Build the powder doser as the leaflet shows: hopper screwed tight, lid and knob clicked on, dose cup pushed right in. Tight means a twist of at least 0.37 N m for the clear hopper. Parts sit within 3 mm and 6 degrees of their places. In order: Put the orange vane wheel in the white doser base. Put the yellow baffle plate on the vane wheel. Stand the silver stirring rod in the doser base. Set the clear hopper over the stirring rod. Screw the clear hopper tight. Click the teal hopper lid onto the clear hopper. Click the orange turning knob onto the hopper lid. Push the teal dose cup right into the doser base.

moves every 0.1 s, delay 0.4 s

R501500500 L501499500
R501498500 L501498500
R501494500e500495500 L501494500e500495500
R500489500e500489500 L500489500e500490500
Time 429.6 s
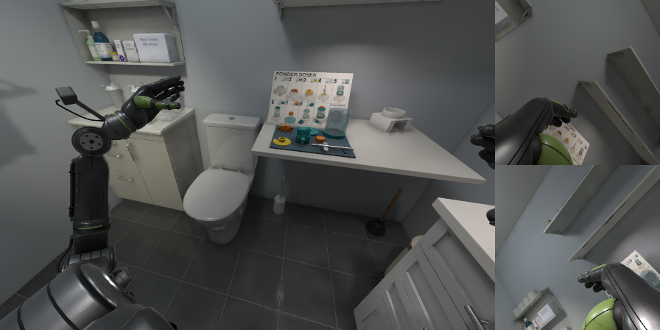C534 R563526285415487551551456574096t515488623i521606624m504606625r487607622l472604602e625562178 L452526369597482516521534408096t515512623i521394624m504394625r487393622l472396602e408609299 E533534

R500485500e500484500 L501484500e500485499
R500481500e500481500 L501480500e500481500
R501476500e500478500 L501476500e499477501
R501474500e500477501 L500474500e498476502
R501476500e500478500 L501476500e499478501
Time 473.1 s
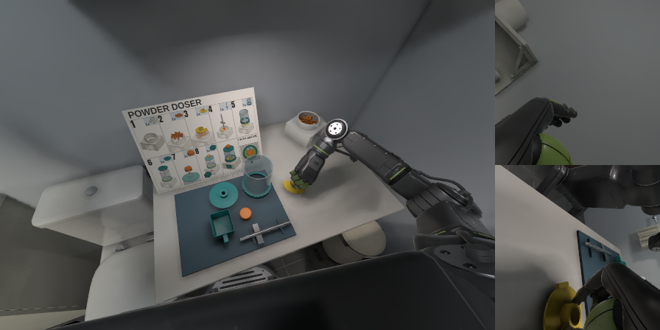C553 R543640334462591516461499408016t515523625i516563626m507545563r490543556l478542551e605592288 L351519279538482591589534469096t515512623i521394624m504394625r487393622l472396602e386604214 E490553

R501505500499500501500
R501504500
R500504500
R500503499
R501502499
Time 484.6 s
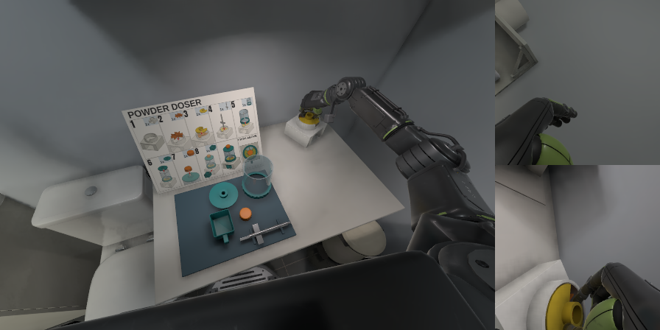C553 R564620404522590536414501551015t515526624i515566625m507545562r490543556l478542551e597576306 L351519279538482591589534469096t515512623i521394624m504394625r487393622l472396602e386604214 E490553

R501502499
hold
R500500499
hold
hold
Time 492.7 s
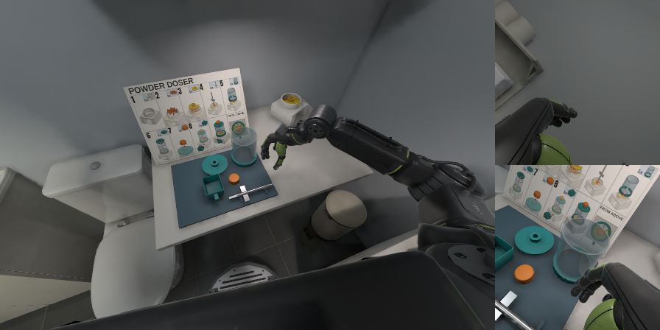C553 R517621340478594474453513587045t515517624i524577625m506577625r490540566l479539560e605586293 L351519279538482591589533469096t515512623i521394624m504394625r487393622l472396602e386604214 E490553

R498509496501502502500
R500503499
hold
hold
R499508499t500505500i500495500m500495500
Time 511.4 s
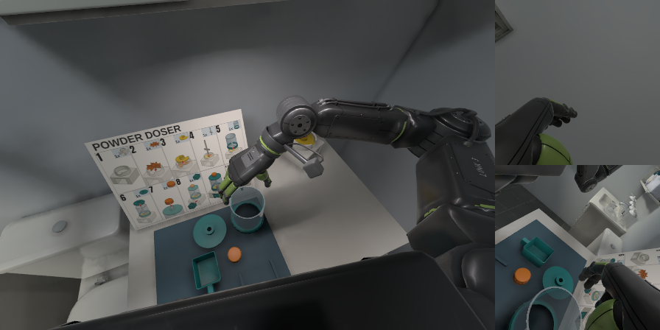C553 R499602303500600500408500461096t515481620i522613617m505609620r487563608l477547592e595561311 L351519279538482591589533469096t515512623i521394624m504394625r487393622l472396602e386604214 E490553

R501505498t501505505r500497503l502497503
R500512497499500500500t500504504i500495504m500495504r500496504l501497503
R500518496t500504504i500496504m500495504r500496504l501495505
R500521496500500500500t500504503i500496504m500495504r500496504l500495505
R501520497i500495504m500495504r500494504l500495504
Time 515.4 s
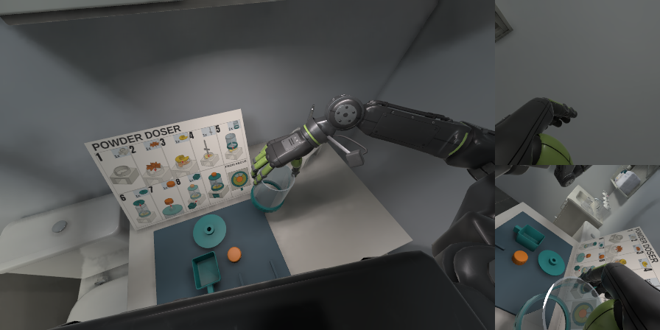C553 R520601316486599499403487478096t516489623i521603625m504598626r488597622l472597606e616560291 L351518279539482591589534469096t515512623i521394624m504394625r487393622l472396602e386604214 E490553

R551475531499511508500
R550475531499510508500
R550474531499511508500
R550474531499511508500
R550474531500511508500
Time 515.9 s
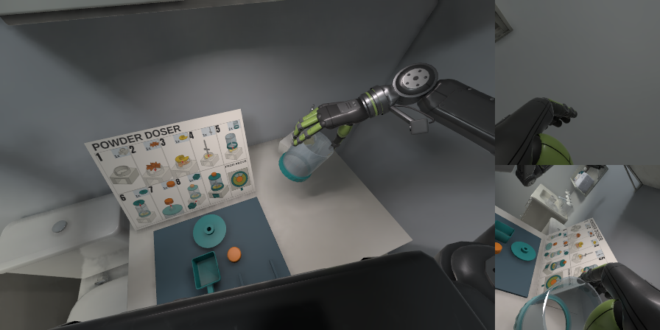C553 R547587334471596502404471498096t515489623i521603625m504598626r488597622l472597606e626555275 L351518279539482591589534469096t515512623i521394624m504394625r487393622l472396602e386604214 E490553

R549474532500511508500
R548474532499511508500e493497519
R541476532499510508500
R508483529501506505500t500524503
R472494524502501502500
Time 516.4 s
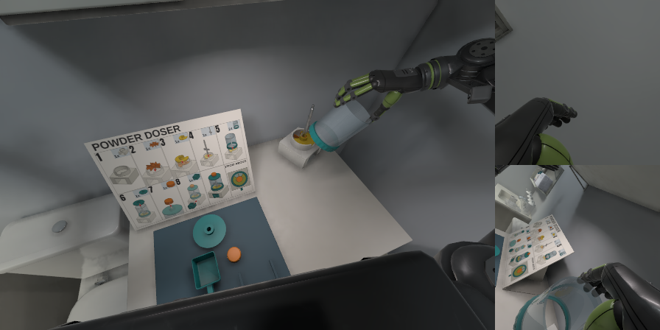C553 R573573351457590508412456517096t515489623i522603625m504598626r488597622l472597606e626554274 L351518279538482591589534469096t515512623i521394624m504394625r487393622l472396602e386604214 E490553

R454499519502498500500
R454503514503495498500
R465511508503492493500
R475519505503489488500
R479522504502487485500
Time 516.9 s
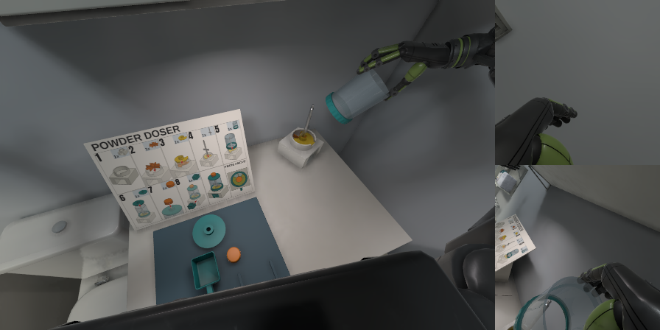C553 R583564367448584515421446528096t515489623i522603625m504598626r488597622l472597606e620554285 L351518279538483591589534469096t515512623i521394624m504394625r487393622l472396602e385604214 E490553

R480521504501487484500
R480519504500488483500
R480517504499489482500t501523503i499481504m500486500
R480519504498489482500e475492523
R482521504498490483500e475492522
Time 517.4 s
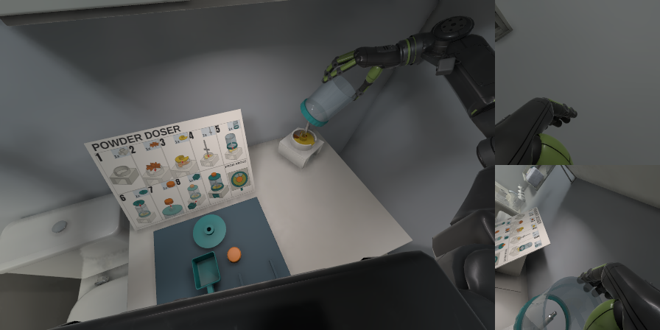C553 R566572373460591511410458512096t515489623i522603625m504598626r488597622l472597606e613555296 L351518279538483591589534469096t515512623i521394624m504394625r487393622l472396602e386604214 E490553

R486521502498492487500
R491519501498494492500
R495516500498495494500
R496511500499496496500
R498505499
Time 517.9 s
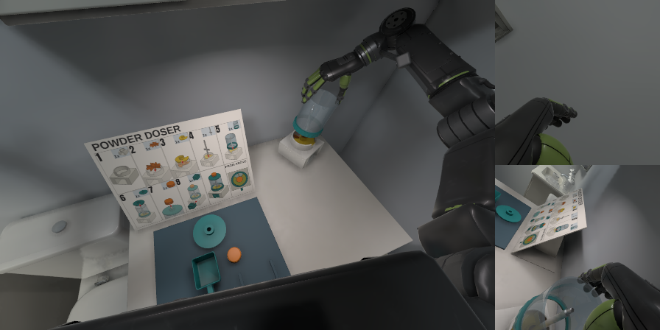C553 R556584375490599503401490492096t516489623i521604625m504598626r488597622l472597606e600552308 L351519279538482591589533469096t515512623i521394624m504394625r487393622l472396602e386604214 E490553

R500501499
Rt499522503i499479504
hold
hold
R501501498501500500500
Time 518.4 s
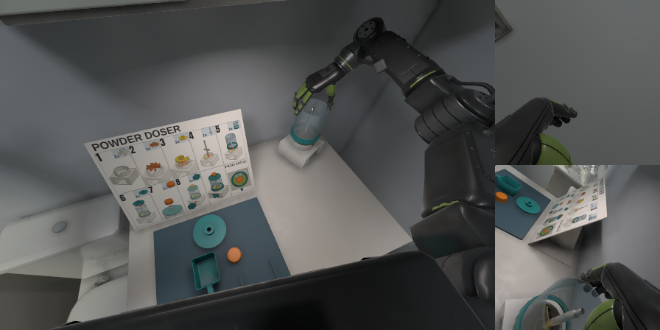C553 R553592376500600500401500484096t516489623i521604625m504598626r488597622l472597606e594553312 L351518279538483591589534469096t515512623i521394624m504394625r487393622l472396602e386604213 E490553

R502503498502500501500
R503504497502500501500
R503504497502500501500t498523503i499482504
R502504498502500501500
R502504499
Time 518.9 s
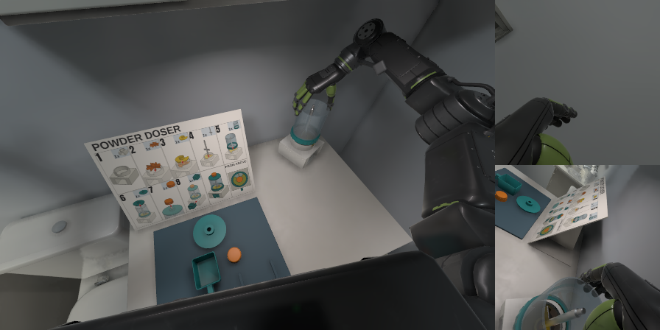C553 R553593376500600501401500484096t516488623i521602625m504597626r488597622l472597606e595553312 L351519279538482591589533469096t515512623i521394624m504394625r487393622l472396602e386604213 E490553

R501504499t498522503i499479504m501488500
R501505499
R500505499
R501504498
R501499499
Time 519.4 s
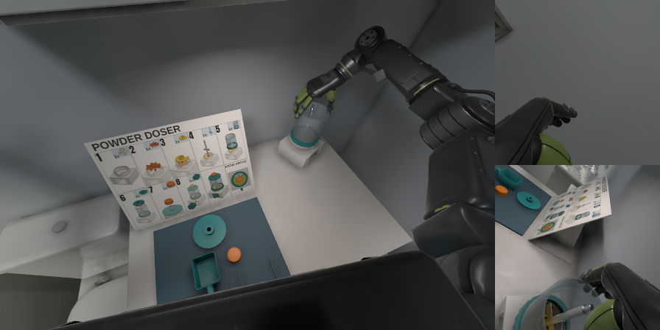C553 R554596375499600504401499484096t515488623i521604625m504597626r488597622l472597606e597555310 L351518279538482591589534469096t515512623i521394624m504394625r487393622l472396602e386604214 E490553

R503498499
hold
Rt501521503m500486500
hold
hold
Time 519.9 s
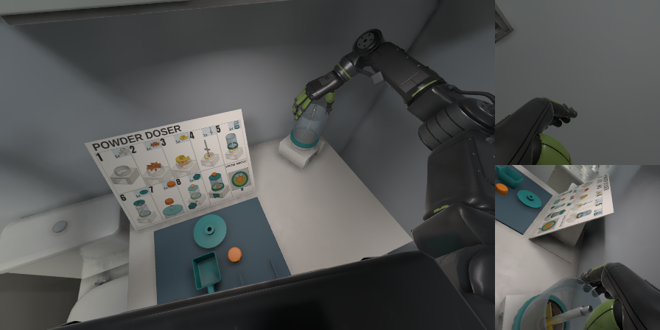C553 R554597375500600504401500484096t513489623i521603625m504598626r488597622l472597606e598556310 L351519279538482591589533469096t515512623i521394624m504394625r487393622l472396602e387604214 E490553

hold
R502501498499503501500t502521503
R502503498497506500500
R502506498496512499500
R502507498498518500500
R502507497499529500500t504521503m500486500
R502507497499541500500
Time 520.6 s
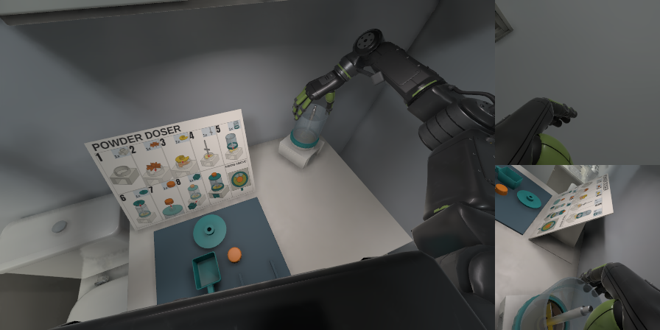C553 R554597375499600503401500485096t513489623i521603625m504598626r488597622l472597606e598556310 L351519279538482591589533469096t515512623i521394624m504394625r487393622l472396602e386604214 E490553

R502507497499547500500
R502508497500549500500
R502507497500549500500
R501507496499548500500
R500508497499548500500
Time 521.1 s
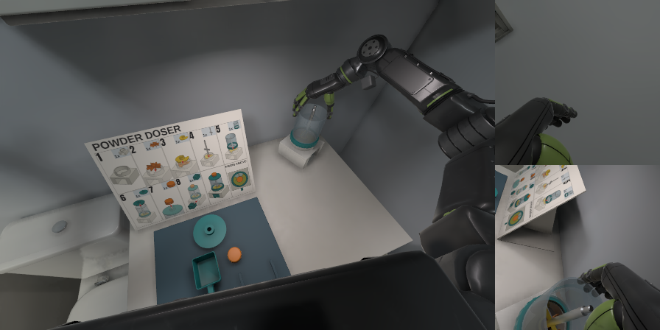C553 R553597376501600501404500529096t513489623i521603625m503598626r488597622l472597606e606557303 L351519279538482591589533469096t515512623i521394624m504394625r487393622l472396602e386604214 E490553

R500508497500549500500
R500507497500549500500
R499507497500549500500
R499507498500549499500t504521503i499478504
R499507498500549499500
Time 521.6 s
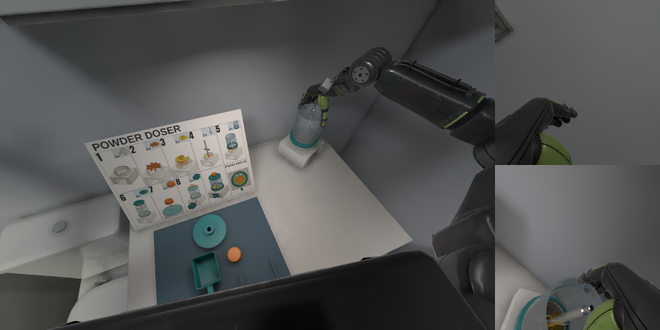C553 R553597376500600500462500593096t514489623i520603625m503598626r488597622l472597606e613554296 L351519279538482591589534469096t515512623i521394624m504394625r487393622l472396602e386604214 E490553

R499507498500547499500
R498507498500540499500
R498507499500531499500
R498507499500517499500
R498506499500506499500
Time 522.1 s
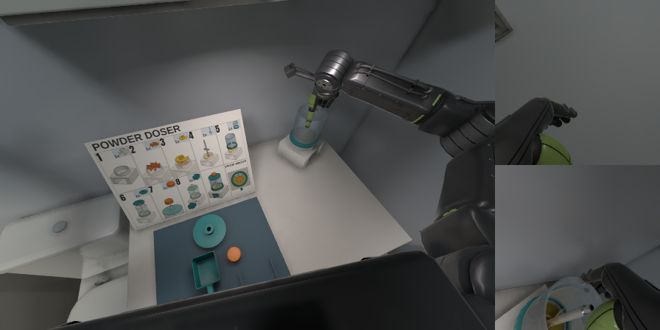C553 R554597376499600500549500587096t515489623i520603625m503598626r488597622l472597606e602555307 L351518279538482591589534469096t515512623i521394624m504394625r487393622l472396602e386604214 E490553

hold
hold
R500501499t501515502i500484503m501490500
R502496499t500504501i500496501m500497500
R502495499t499499500i500501500m500501500r500501500l500501499
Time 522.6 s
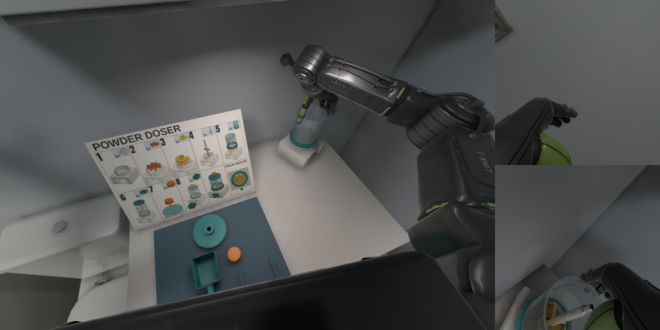C553 R554598376499600500583501556096t515489623i520603625m503598626r488597622l472597606e593557313 L351518279538482591589534469096t515512623i521394624m504394625r487393622l472396602e386604214 E490553

R501495499501498499500t499497499i500504499m500503500r500504500l500503499
R501496499500484500500t500495499i500504498m500505500r500507500l500506497e513495492
R501499498500467500500t500492496i500510494m501513496r500514497l500512493e524495484
R502501498499454500500t500495497i500510493
R501501498499447501500t500499499i501510492m501507497l499506496
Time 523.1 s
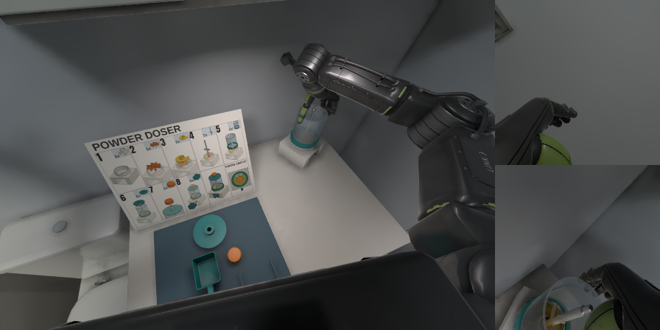C553 R555597375500600500582501557096t515487622i520605624m503599626r488597622l473596606e593556312 L351519279538483591589533469096t515512623i521394624m504394625r487393622l472396602e386604213 E490553

R501501498499445501500i501501498
R501500498500446501500i501497502l499503498
R501499499500451501500t500501500
R501499500500455501500i500497502
R500500499500456501500
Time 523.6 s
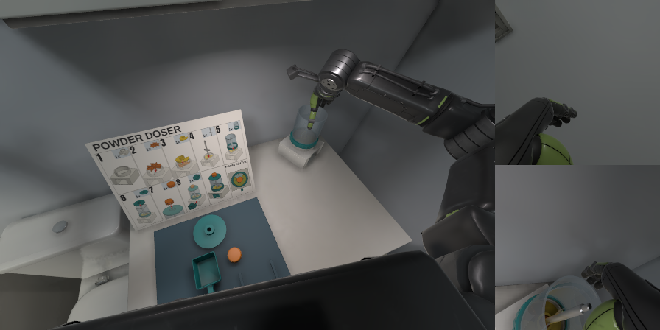C553 R554597375500600499523501597096t515481619i521616617m504612622r488612619l472607600e606556303 L351519279539482591589534469096t515512623i521394624m504394625r487393622l472396602e386604214 E490553

R501500499499456501500e496501505
R501499499500457501500
R500499499500455501500
R500500498500451500500
R499499498500451501500
